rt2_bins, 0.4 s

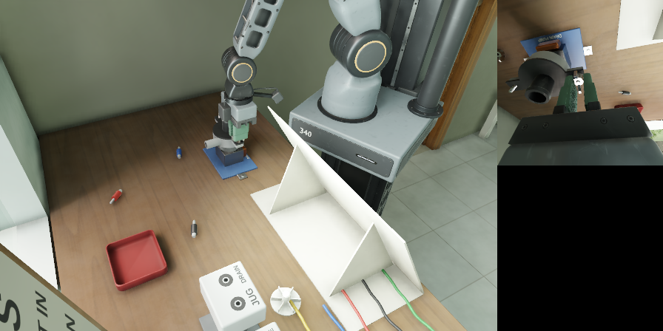R 296 -182 139, 1 -1 -100, 42 91 -1, 15. Base. Camera 904 331 722, -59 -47 -66, -62 78 1

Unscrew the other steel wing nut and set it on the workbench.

0 128 128 128 128 128 128 254 128 128 128
